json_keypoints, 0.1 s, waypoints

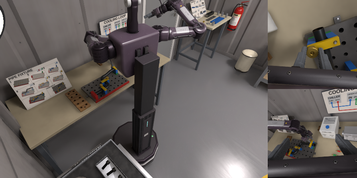R 375 -381 566, 62 61 -50, 51 -79 -33, 110. L 504 -61 116, 0 0 -100, -96 27 0, 27. Base. Camera -759 553 1126, 58 -41 -70, -57 -82 0
{"right": {"points": [300.3, -454.3, 625.8, 341.3, -329.9, 587.8, 407.8, -432.9, 544.5]}, "left": {"points": [503.6, -60.4, 235.6, 481.1, -54.3, 115.6, 526.3, -67.0, 115.7]}, "base": [0.0, 0.0, 0.000]}

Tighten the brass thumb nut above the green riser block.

{"right": {"points": [300.3, -453.7, 625.9, 341.4, -329.3, 587.8, 407.9, -432.3, 544.7]}, "left": {"points": [503.6, -60.7, 236.6, 476.2, -53.3, 116.6, 531.1, -68.4, 116.6]}, "base": [0.1, -0.2, 0.000]}
